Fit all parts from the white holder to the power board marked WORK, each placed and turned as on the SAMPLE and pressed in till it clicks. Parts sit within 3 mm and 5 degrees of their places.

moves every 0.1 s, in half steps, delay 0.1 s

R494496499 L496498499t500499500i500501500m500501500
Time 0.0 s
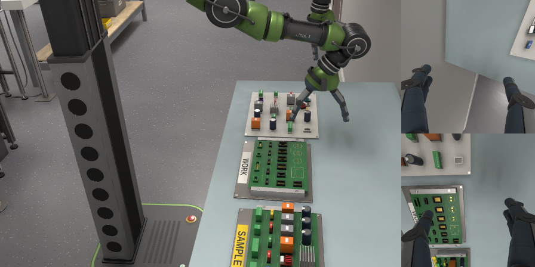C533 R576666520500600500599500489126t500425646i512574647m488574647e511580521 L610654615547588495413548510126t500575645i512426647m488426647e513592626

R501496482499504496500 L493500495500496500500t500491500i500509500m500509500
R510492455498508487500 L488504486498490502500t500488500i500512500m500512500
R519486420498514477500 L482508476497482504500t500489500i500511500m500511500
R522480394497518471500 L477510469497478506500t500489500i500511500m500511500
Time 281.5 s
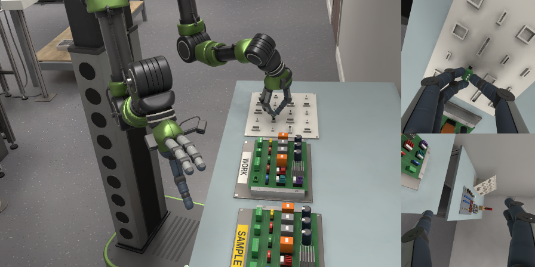C533 R488632409537541417516409463126t500425646i512574647m488574647e444646511 L550684562492600501597508525003t500511645i512487647m488494646e485647623

L469478393
L464484377
L463486371
L463486371
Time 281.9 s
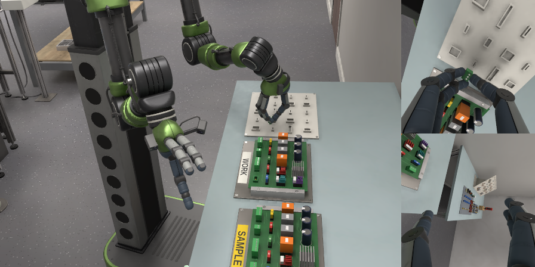C533 R488632409537541417516409462126t500425646i512574647m488574647e444646511 L544680540492600502597507525003t500511645i512487647m488494646e492645609

L463486371t500494498i500509497m500503499
L463488371t500493497i500510496m500503498
L463488371
L463486371
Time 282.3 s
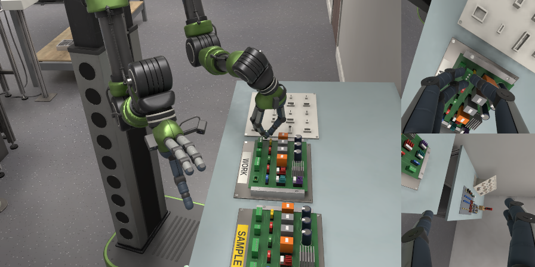C533 R488632409537541417516409463126t500425646i512574647m488574647e444646511 L537679518492600502597508525003t500511645i512487647m488495645e495638591

L463486373
L463486373
L463490373
L465500384
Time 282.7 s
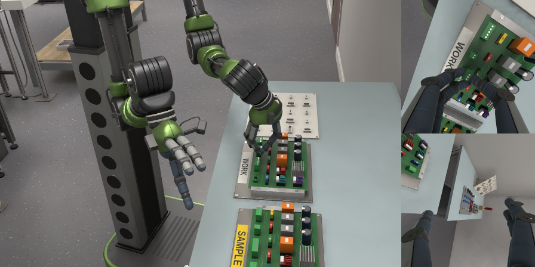C533 R488632409537541417516409462126t500425646i512574647m488574647e444646511 L532677498492600502597508525003t500511645i512487647m488495645e496630577

L471514405
L481524438
L489522470
L495514493
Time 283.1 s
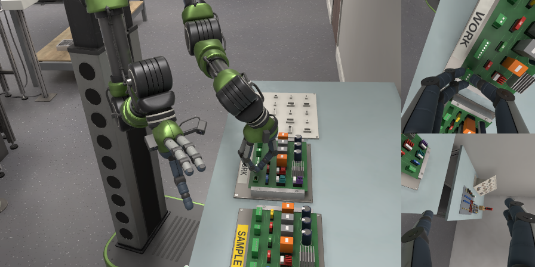C533 R488632409537541417516409462126t500425646i512574647m488574647e444646511 L527680482492600502597508525003t500511645i512487647m488495645e496616561

L500506502t500494498i500509497m500502500
Lt500496498i500508497m500501500
hold
hold
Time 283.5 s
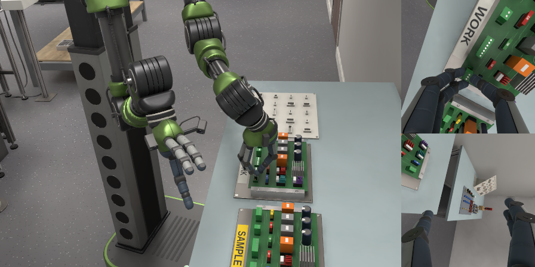C533 R488632409537541417516409463126t500425646i512574647m488574647e444646511 L527681481492600502597508525003t500511645i512487647m488495645e496614560

hold
L500502500503496505500t500491497i500511496m500504498
L502508500505494507500t500488495i500513495m500506497
L502510500505494507500t500488495i500514495m500506497
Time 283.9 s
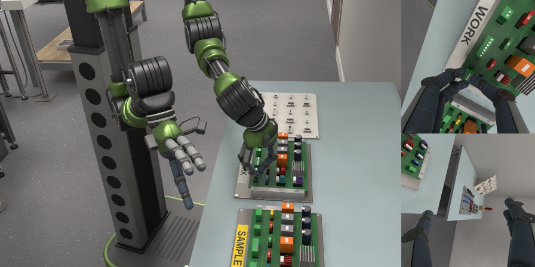C533 R488632409537541417516409463126t500425646i512574647m488574647e444646511 L527682481490599502596509526003t500511645i512487647m488495645e496613560

L500512502
L497510504
L497510506i500514494
L497512506
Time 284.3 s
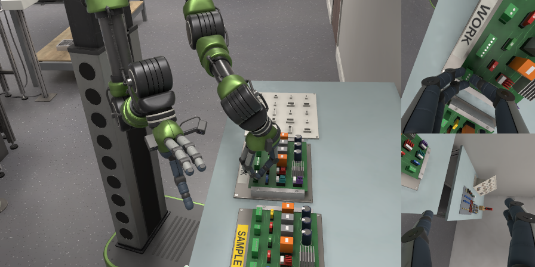C533 R488632409537541417516409462126t500425646i512574647m488574647e444646511 L527684481488599504595511528002t500510645i512487647m488496644e497609556

L499518506t500488495i500515494
L499520506t500489495i500514494
L499526508t500487494i500515493m500506497
L497526508t500486494i500517493m500507497
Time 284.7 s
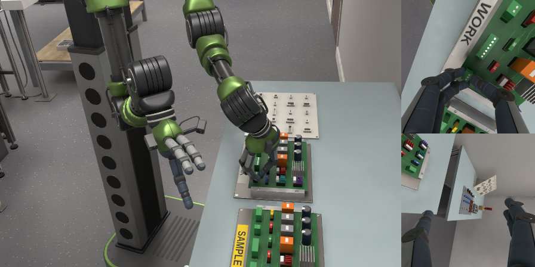C533 R488631409537541417516409463126t500425646i512574647m488574647e444646511 L527686481488599504595511528001t500510644i512487646m488497644e498608556

L497524508t500483492i500517494m500509496
Li500517494
Lm500507497
hold
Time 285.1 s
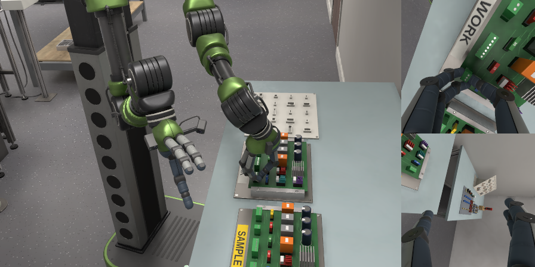C533 R488632409537541417516409463126t500425646i512574647m488574647e444646511 L528686481488599504595510528000t500508643i512486646m488499643e498607555

L494518509
L495510507
L495498505
L495492503
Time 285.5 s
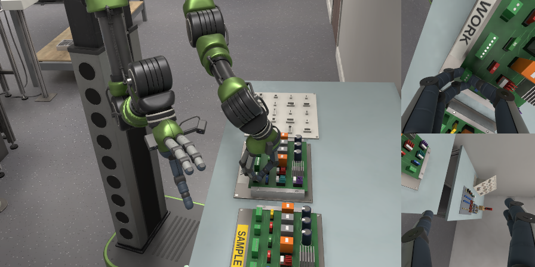C533 R488632409537541417516409463126t500425646i512574647m488574647e444646511 L528686481488599504595511528000t500508643i512486646m488499643e498607555

L495492503
hold
hold
hold
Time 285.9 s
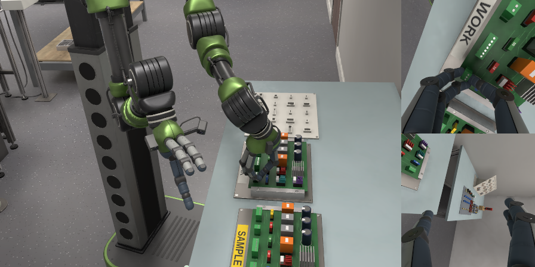C533 R489632409537541417516409463126t500425646i512574647m488574647e444646511 L528686481488599504595511528000t500508644i512486647m488499643e498608556

hold
L495500503
L495504503t500488494i500514495m500504498
Lt500496498i500505498m500501499
L495502503t500501500i500499500m500499500
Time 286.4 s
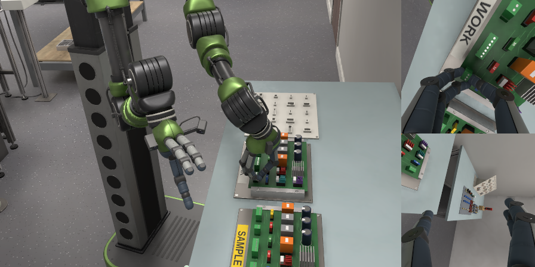C533 R488632409537541417516409463126t500425646i512574647m488574647e444646511 L527686481488599504595510528000t500508644i512485647m488499643e498608556

Lt500502500i500498500m500498500
L493500505t500503500i500497500m500496500
L493492505i500497500
L493484505t500502500i500498500m500496501
